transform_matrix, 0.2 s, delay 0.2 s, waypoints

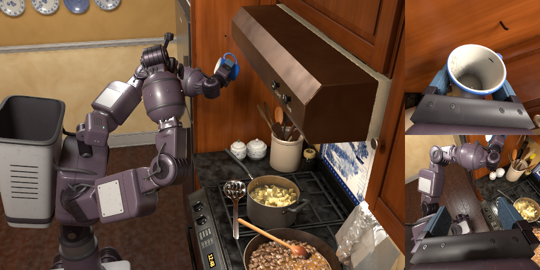R 450 -24 1582, 25 76 -61, 95 -30 1, 94. L 744 356 1425, 54 83 14, 33 -36 87, 77. Camera 350 -1418 2139, 14 85 -50, 99 -16 -1
right matrix: 0.178 0.952 0.248 0.450 0.580 -0.305 0.756 -0.024 0.795 0.009 -0.606 1.582; gripper: 0.094
left matrix: -0.778 0.330 0.535 0.744 0.423 -0.356 0.834 0.356 0.466 0.874 0.137 1.425; gripper: 0.077

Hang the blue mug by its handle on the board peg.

right matrix: 0.176 0.953 0.245 0.449 0.582 -0.302 0.755 -0.025 0.794 0.009 -0.608 1.582
left matrix: -0.840 0.330 0.430 0.741 0.323 -0.333 0.886 0.393 0.435 0.883 0.173 1.440; gripper: 0.067
